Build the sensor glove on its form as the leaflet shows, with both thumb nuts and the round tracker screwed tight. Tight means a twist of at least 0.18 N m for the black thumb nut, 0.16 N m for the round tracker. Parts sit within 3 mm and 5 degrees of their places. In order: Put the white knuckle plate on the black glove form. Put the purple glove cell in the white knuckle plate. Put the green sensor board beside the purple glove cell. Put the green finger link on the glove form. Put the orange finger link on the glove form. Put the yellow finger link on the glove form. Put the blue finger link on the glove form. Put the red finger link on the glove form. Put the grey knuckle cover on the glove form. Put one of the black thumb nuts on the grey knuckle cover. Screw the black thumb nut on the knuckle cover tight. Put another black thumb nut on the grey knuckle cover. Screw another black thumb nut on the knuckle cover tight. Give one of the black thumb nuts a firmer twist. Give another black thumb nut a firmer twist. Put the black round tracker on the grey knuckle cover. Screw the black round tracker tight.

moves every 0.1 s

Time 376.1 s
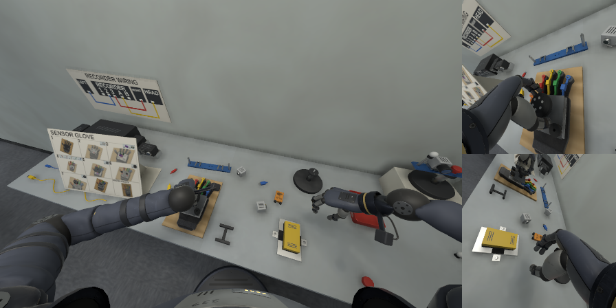C548 R585632300500600500423501564030t515524625i524570625m507570625r490540566l479539560e642546228 L463646322500600500534500406057t515490624i524418626m506417626r490460566l479461560e394598272 E500548

Lt500496500i500505500m500505500
Lt500496500i500505500m500505500
Lt500501500i500505500m500501500
Lt500495499i499502499m500503499r500500499l500500499
L500500499500504500500t501487498i499505499m500506498r500500497l500500497
L500500499500522500500t501481498i499507499m500508498
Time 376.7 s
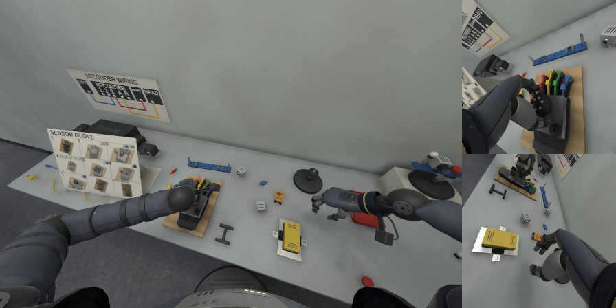C548 R585632300500600500423501564030t515524625i524570625m507570625r490540566l479539560e642546228 L463646322500600500532500405050t515487624i524422625m506421625r490460565l479461559e394597272 E500548

L500500500500541500500t501483498i499508499r500500497l501500497
L500500500500549500500t501482498i499510499m500510498r500500497l501499497e466463489
L500500500500550499500
L500500500500547499500r499500497l500500498
L500500499500543499500t500482497r499500497l500500498
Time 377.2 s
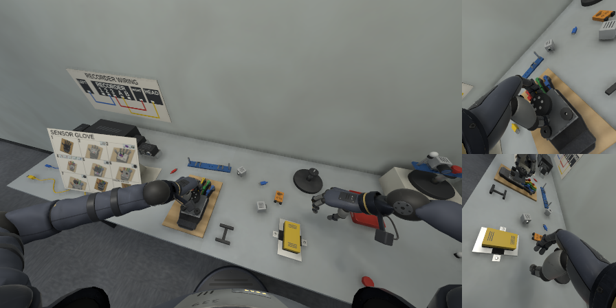C548 R585632300500600500423501564030t515524625i524570625m507570625r490540566l479539560e642546228 L463646322499600500449499414049t515486624i524422625m506422625r490460560l479460554e380580268 E500548

L500500499500539499500e494470511
L500500500500533499500r500499498l500499498e499467519
L500500500500529499500e503468522
L499500500500528500500
L499500501500528500500m500509498r500499499l500499499
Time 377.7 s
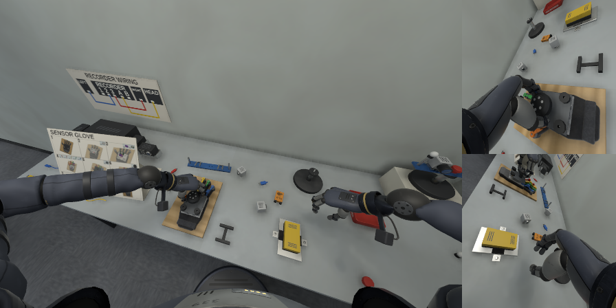C548 R585632300500600500423501564030t515524625i524570625m507570625r490540566l479539560e642546228 L463646322500600500408500461049t515486624i524422625m506422625r490459558l479459552e379564276 E500548

L499500501500529500500e509495514
L499500501500529500500
L500500501500534500500r500499499e513503516
L500500500499543500500
L500500500499549500500
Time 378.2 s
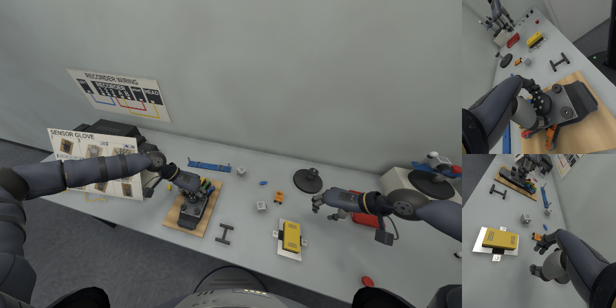C548 R585632301500600500423501564030t515524625i524570625m507570625r490540566l479539560e642546229 L463646322500600500403500524049t516486624i524422625m506422625r490458556l478459551e386565285 E500548

L500500500500551500500
L500500500500551500500e535503530
L501500500500551501500
L501500500500552501500
L501499500499552501500t498482497e538498524
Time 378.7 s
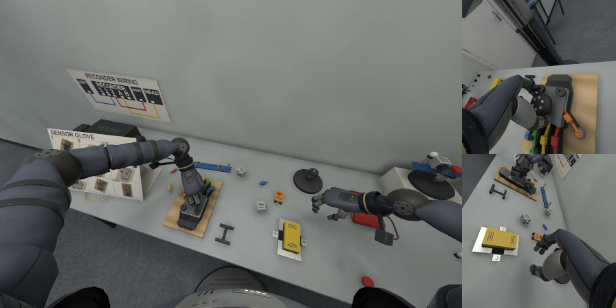C548 R585632300501600500423501564030t515524625i524570625m507570625r490540566l479539560e642546228 L463646322501600501465500594049t516486624i524422625m506422625r490458556l478459551e404567300 E500548

L501500500499552501500
L501500500500552501500
L501499500500551501500e527493513
L501499500500551501500
L501499500500542501500
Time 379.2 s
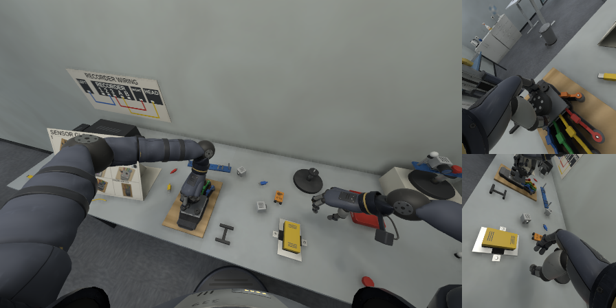C548 R585632300500600500423501564030t515524625i524570625m507570625r490540566l479539560e642546228 L463646322500600500558500582049t515486624i524422625m506421625r490458556l478459551e419564308 E500548

L501499499500522501500
hold
hold
hold
Lt500490499i500505499m500505499
L501500499t500499500i500501500m500501500
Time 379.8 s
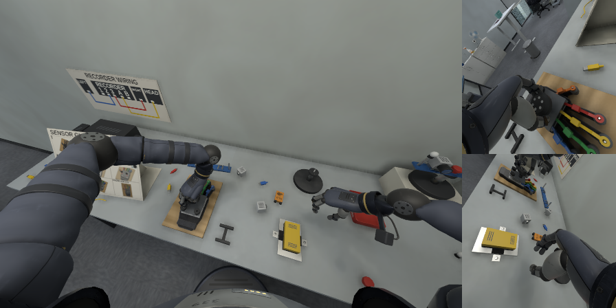C548 R585632300500600500423501564030t515524625i524570625m507570625r490540566l479539560e642546228 L463646322500600500572501569050t515486624i524422625m506421625r490458556l478459551e421563309 E500548

Lt500501500i500499500m500499500
Lt500502500i500497500m500497500
Lt499503500i499496500m500496500
L500500500500496500500t499505500i499494500m500495500r500501502l500501501e499497500
L500500500500478500500t500504500i500496500r500501504l500501503e495502498
L500500501500460500500r500501503
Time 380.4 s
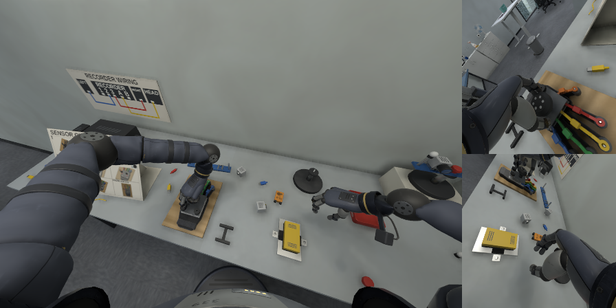C548 R585632300500600500423500564030t515524625i524570625m507570625r490540566l479539560e642546228 L463646322500600500561500579061t514492624i523415625m506415626r490459558l478459552e420564309 E500548

L499501500500452500500r500501506l501501505
L498501500501450499500e474506488
L499500500501450499500r500501504l500500503
L500499500500450500500r500500502l500500502
L500500499500450500500t500499500r500500502e466502479
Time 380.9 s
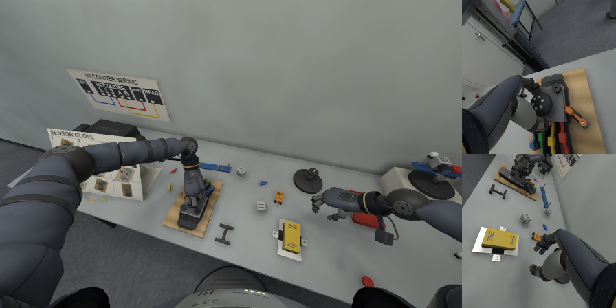C548 R585632300500600500423501564030t515524625i524570625m507570625r490540566l479539560e642546228 L463646322499600500472500596063t515492624i524415625m506415626r490460565l478460558e406568301 E500548

L499500500500450499500
L499499500500451499500l500500501e464499473
L499500499501451499500
L500500499501450500500e467491471
L500499499501451500500
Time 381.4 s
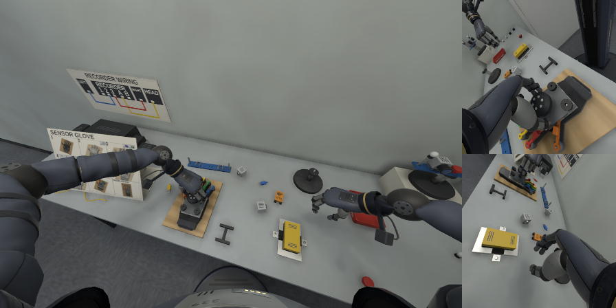C548 R585632300500600500423501564030t515524625i524570625m507570625r490540566l479539560e642546228 L463646322499600499405499532062t515492624i524415625m506415626r490460566l478460559e388566287 E500548

L501499500501459499500e481486482
L501500499501468499500
L500500499501472500500
L500500499500472500500
L501499499500473499500e492509486
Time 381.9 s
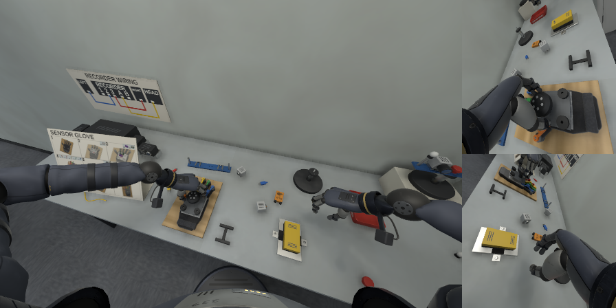C548 R585632300500600500423501564030t515524625i524570625m507570625r490540566l479539560e642546228 L463646322499600500405499468062t515492624i524415625m506415626r490460566l478460559e381560280 E500548

L501499499500473499500e491524479
L499500499500472500500e494530478
L499500500500468501500e497533479
L500500501500462501500
L501500501501457500500
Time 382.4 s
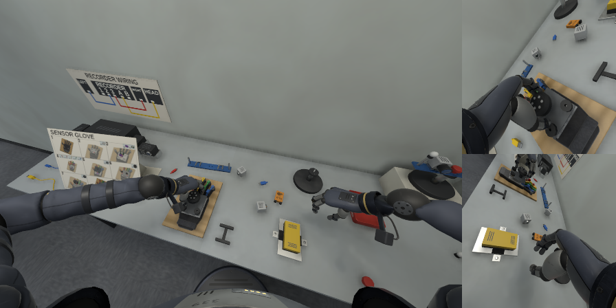C548 R585632300500600500423501564030t515524625i524570625m507570625r490540566l479539560e642546228 L463646322499600498440498420062t515492624i524415625m506415626r490460566l478460559e379575270 E500548

L501500501501453500500
L500500501501450500500e524534509
L500500501501450501500
L501500500500460501500
L501500499500480501500
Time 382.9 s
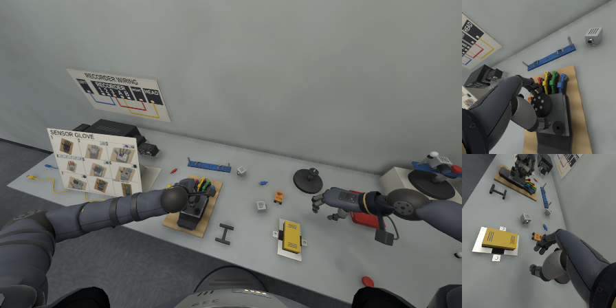C548 R585632300500600500423501564030t515524625i524570625m507570625r490540566l479539560e642546228 L463646322501600500523500403062t515492624i524415625m506415626r490460566l478460559e391593273 E500548

hold
L500501499499499501500
hold
hold
L501500500500501500500t500495500i500505500m500505500
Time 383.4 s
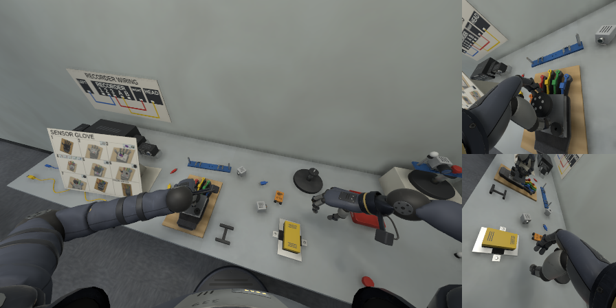C548 R585632300500600500423501564030t515524625i524570625m507570625r490540566l479539560e642546228 L463646322500600500528500404062t515492624i524415625m506415626r490460566l478460559e393594274 E500548

hold
Lt500495500i500505500m500505500
Lt500496500i500505500m500505500
Lt500501500i500505500m500505500
Lt500497500i499501500m500502499
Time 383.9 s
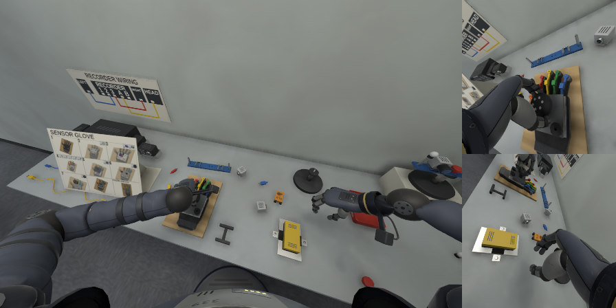C548 R585632300500600500423501564030t515524625i524570625m507570625r490540566l479539560e642546228 L463646322500600500527500404052t515488624i524421626m506421626r490460566l478460559e392594274 E500548

Lt500489499i499503500m500504499r500500498l501500498
L500500499500504500500t501482498i499506499m500507498r500500497
L500500500500522500500t501482497i499508499l501500497e483483495
L500500500500540500500t501482497i499510499m500510498r500500497
L499500500500548500500r500500497l500500498
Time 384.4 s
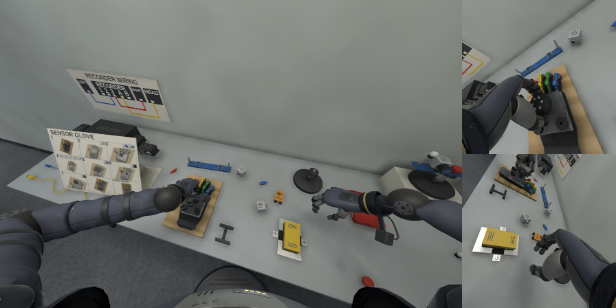C548 R585632300500600500423501564030t515524625i524570625m507570625r490540566l479539560e642546228 L463646322499600500486500401049t516485624i523421626m506421625r490460562l479460556e386587271 E500548

L499500500500549500500r500500497l500500498e475464491
L500500500500546499500t500482497r500500497l500500498
L500500500499541499500
L500500500499537499500r500499497l500499498e496471512
L500500500500533499500
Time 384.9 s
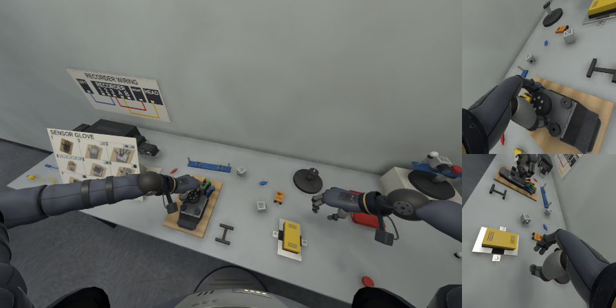C548 R585632300500600500423501564030t515524625i524570625m507570625r490540566l479539560e642546228 L463646322500600499419499441049t515485624i523421626m506421625r491459558l479460553e378570272 E500548

L500500500500530500500
L500500501500530500500t500482497r499499499l500499498
L500500501500531500500
L500500501500532500500
L500500501500533500500t499482497r500499499e512503515
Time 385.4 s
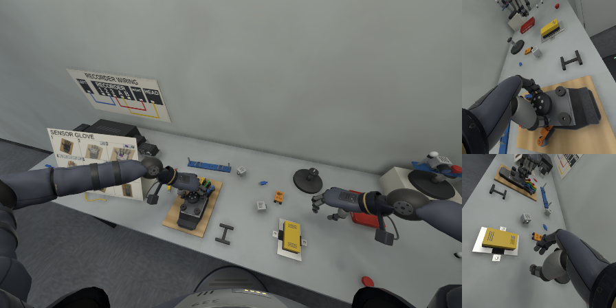C548 R585632301500600500423501564030t515524625i524570625m507570625r490540566l479539560e642546228 L463646322500600500400500496049t516486624i524421626m506421625r490458557l478458551e381565280 E500548

L500500500499540500500
L500500500499547500500
L501500500500550500500e530506529
L501500500500550500500
L501500500500551501500
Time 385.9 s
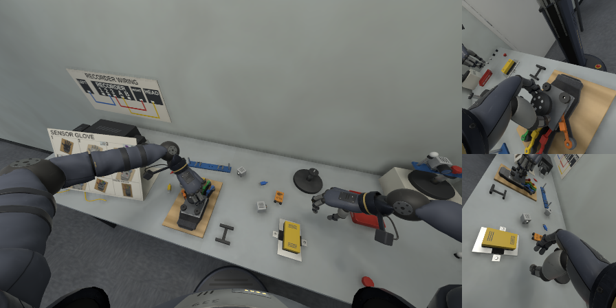C548 R585632300501600500423501564030t515524625i524570625m507570625r490540566l479539560e642546228 L463646322501600500434500575049t516486624i524421626m506421625r490458556l478458551e395568293 E500548

L501500500500551501500e538501528
L501500500499551501500
L501500500500551501500t498482497r500499500e536496522
L501500500500551501500
L501500500500551501500
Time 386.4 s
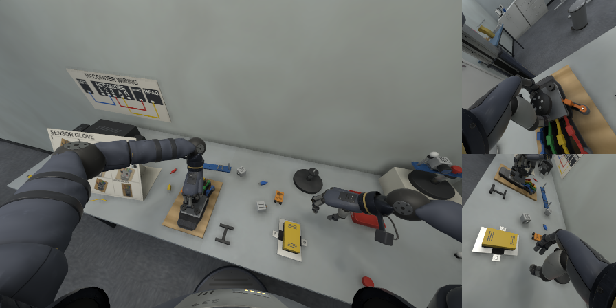C548 R585632300500600500423501564030t515524625i524570625m507570625r490540566l479539560e642546228 L463646322501600500524500597049t516486624i524421626m506421625r490457556l478458551e413567305 E500548

L501499500500550501500e525493512
L501499500500548501500
L501500499500532501500
hold
hold
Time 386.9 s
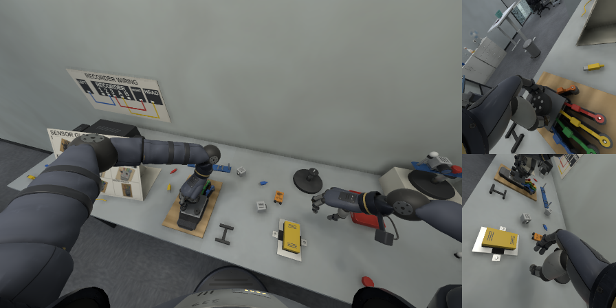C548 R585632300500600500423501564030t515524625i524570625m507570625r490540566l479539560e642546228 L463646322500600499572500569049t515486624i524421626m506421626r490457556l478458551e421564309 E500548

Lt498486498i500507499m500507498
Lt499495500i500503500m500503500
Lt500501500i500499500m500499500
Lt500502500i499498500m500498500
Lt500503500i499497500m500497500
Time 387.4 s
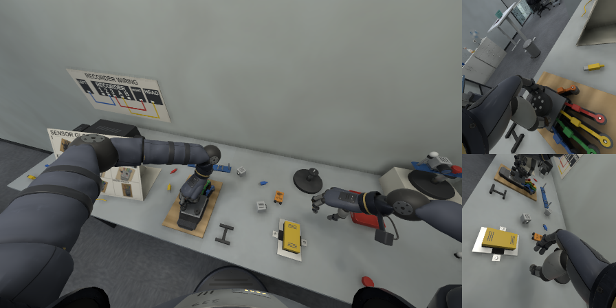C548 R585632300500600500423501564030t515524625i524570625m507570625r490540566l479539560e642546228 L463646322500600499572501569054t515488624i524419626m506419626r490457556l478458551e421564309 E500548

L500500500501496500500t500504500i500496500m500496500
L500500500501477500500t500504500i500495500m500495500r500500503l500501501e493502497
L500500500500457500500i500497500m500497500r500501504l500502505
L499500501500448500500t500501500l500501504
L498501500500446499500r500502506l501501506e471506486
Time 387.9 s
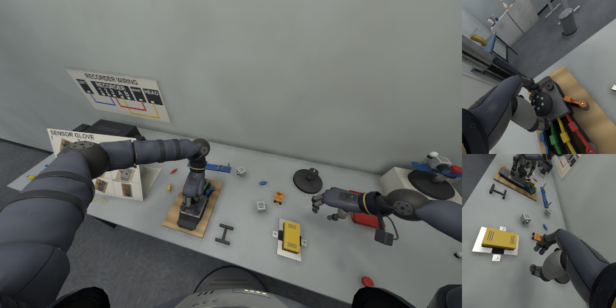C548 R585632300500600500423501564030t515524625i524570625m507570625r490540566l479539560e642546228 L463646322499600500515500599062t515492624i524415626m506415626r490458560l478460555e415567306 E500548

L499500500500446499500
L500499500500446500500r500500503l501501504
L500500499500446500500m501500500r500500502l500500502e462502475
L499500499500446499500
L499500500501446499500e461496469
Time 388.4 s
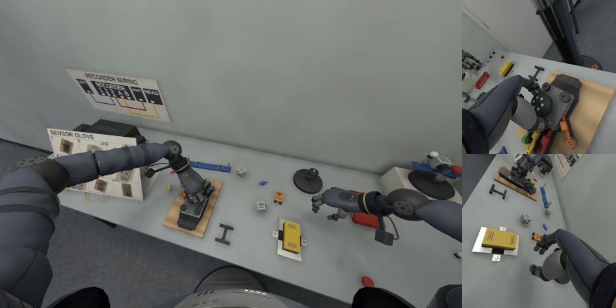C548 R585632300500600500423501564030t515524625i524570625m507570625r490540566l479539560e642546228 L463646322499600500423500563062t515492624i524415626m507415626r490459565l479461560e396569294 E500548

L499500500501447500500r500501501
L499499500500451499500
L500499499501455499500e477486478
L500500499501460500500
L501499500501466500500
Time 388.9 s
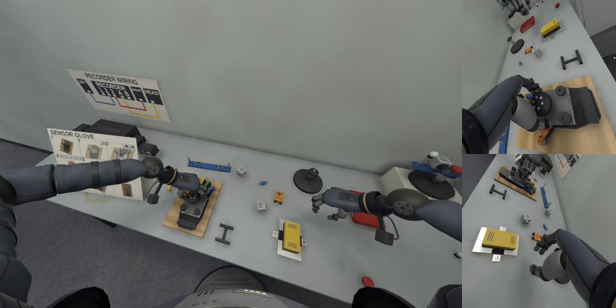C548 R585632300500600500423501564030t515524625i524570625m507570625r490540566l479539560e642546228 L463646322499600500402499483062t515492624i524415626m507415626r490460566l479461560e382563281 E500548

L501500499500471499500
L501500499500472499500e492510485
L501500498500470500500e492526478
L500500499500467500500e494534475
L499500501501465500500e499538476
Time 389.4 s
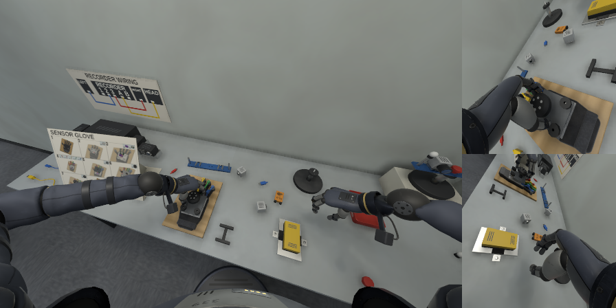C548 R585632300500600500423501564030t515524625i524570625m507570625r490540566l479539560e642546228 L463646322500600499427499431062t515492624i524415626m507415626r490460566l479461560e378571272 E500548

L499500501501461501500
L500500501500455501500
L500499501501451500500
L500500501501448500500
L501500500500456501500
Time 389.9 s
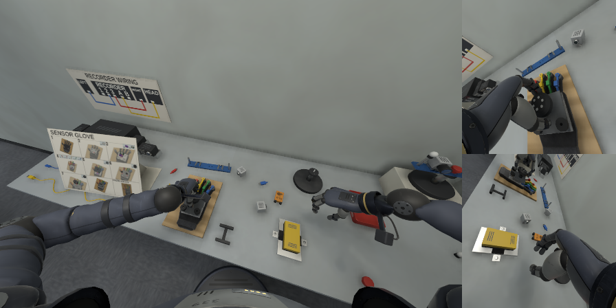C548 R585632300500600500423501564030t515524625i524570625m507570625r490540566l479539560e642546228 L463646322501600500507500400062t515492624i524415626m507415626r490460566l479461560e386591269 E500548

L501500499500477501500
hold
hold
hold
hold
Lt500495500i500503500m500505500
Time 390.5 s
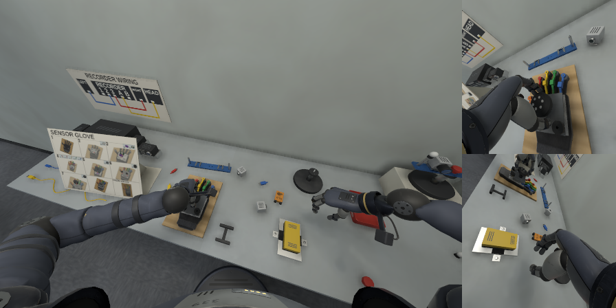C548 R585632300500600500423501564030t515524625i524570625m507570625r490540566l479539560e642546228 L463646322500600500519500402062t515492624i524415626m507415626r490460566l479461560e391595270 E500548

hold
Lt500495500i500504500m500505500
Lt500496500i500504500m500506500
Lt500496500i500504500m500501500
L500500500t499501500i500505500
Lt500497500i500501500m499503499
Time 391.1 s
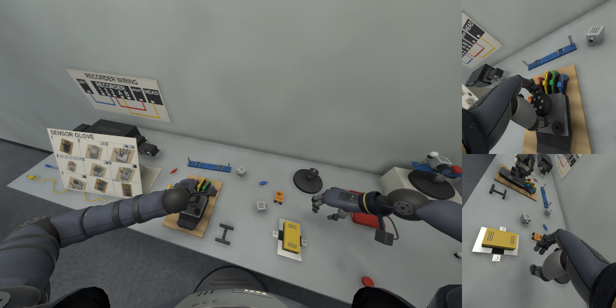C548 R585632300500600500423501564030t515524625i524570625m507570625r490540566l479539560e642546228 L463646322500600500519500402053t515488624i524420626m507420626r490460566l479461560e391595270 E500548

L500500500500504500500t500490499i500504499m499507498r500499498l500500498
L500500500500524500500t501483498i499507499m500510498r500500497l501500497
L500500500500543500500t501482497i499508499r500500497
L499500500500550500500t501481497i499508499m500510498r500500497l501499497
L499500499499550499500r500500497e478462498
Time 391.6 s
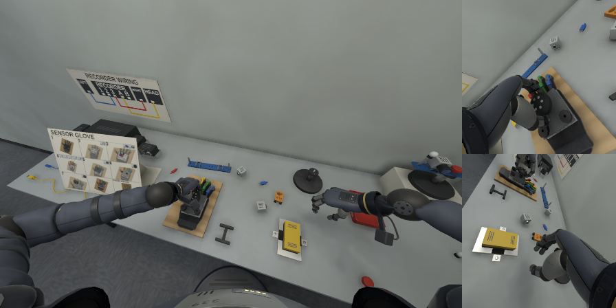C548 R585632301500600500423501564030t515524625i524570625m507570625r490540566l479539560e642546229 L463646322499600499457499410049t516485624i524421625m506421625r490460562l479460556e382585267 E500548

L500500500499545499500t499482497r500500497l500500498
L500500500500540499500r500500497l500500498e493467513
L500500499500537499500e499463522
L500500500500533499500r500499497l500499498e504466524
L499500501500530500500
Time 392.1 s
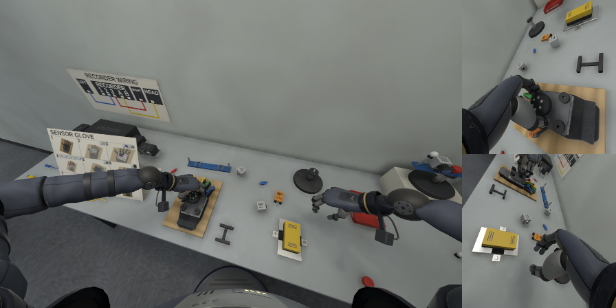C548 R585632300500600500423501564030t515524625i524570625m507570625r490540566l479539560e642546228 L463646322500600500408500460049t515486624i523422625m506421625r491459558l479459553e379566275 E500548

L499500501500529500500
L500500501499531500500r499499499l500499499e509497514
L500500501499536500500
L500500501500541500500
L500500501500546500500m501510498r500499499l500500499e524510524
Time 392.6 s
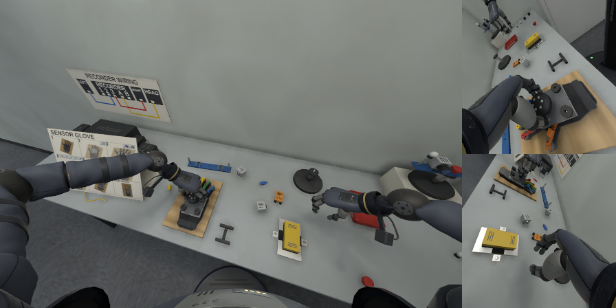C548 R585632300500600500423501564030t515524625i524570625m507570625r490540566l479539560e642546228 L463646322500600500404499527049t516486624i524421625m506421625r490458557l478458551e385566284 E500548

L500500501499551500500
L501500501499554500500e536503532
L501500500500554500500
L501499500500555501500
L501499500500555501500e539497525
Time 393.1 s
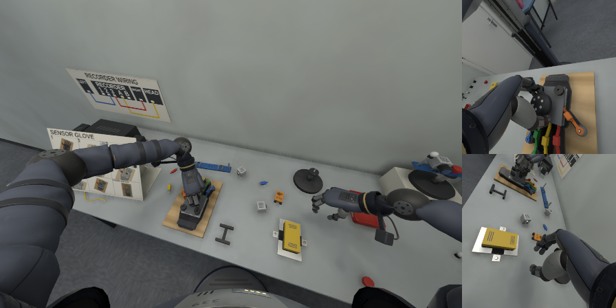C548 R585632300501600500423501564030t515524625i524570625m507570625r490540566l479539560e642546228 L463646322500600500473500596049t516486624i524421625m507421625r490458556l478458551e403568299 E500548

L501500500500554501500
L501499500500554501500
L501499500500555501500e529493514
L501499500500555501500
L501499500500540501500
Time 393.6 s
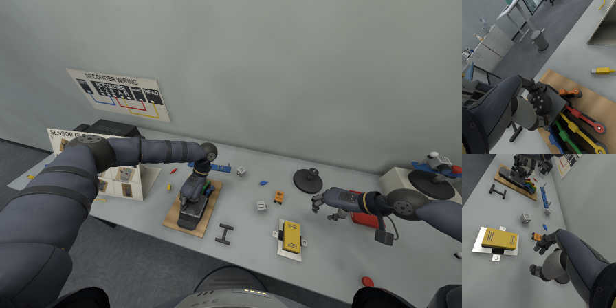C548 R585632300500600500423501564030t515524625i524570625m507570625r490540566l479539560e642546228 L463646322501600500566500575049t516486624i524421625m507421625r490458556l478458551e419564308 E500548

L501499500500518501500t498482497r500499500
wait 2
Lt498483498m500510498
Lt499492499i500504499m500505499
Lt501500500i500499500m500501500
Lt500502500i500498500m500499500
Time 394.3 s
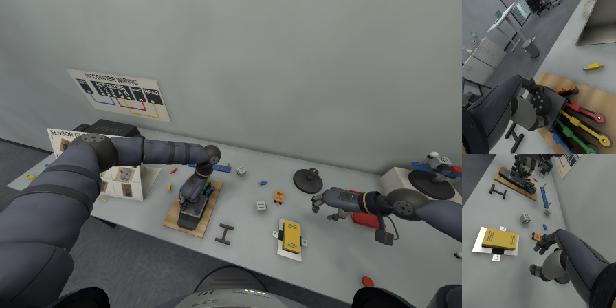C548 R585632300500600500423501564030t515524625i524570625m507570625r490540566l479539560e642546228 L463646322500600500572500569052t516487624i524420625m507420626r490457556l478458551e421564309 E500548

Lt500503500i500497500m500497500
L500500500t500504500i500497500m500496500
L500501500500496500500t500504500i500496500m500495500r500502502l500501502
L499501500500479500500m500497500r500501503l500501503e493502497
L499500500500460500500t499501500r500502507l501502506
L499500500500452500500l500500504e480506491
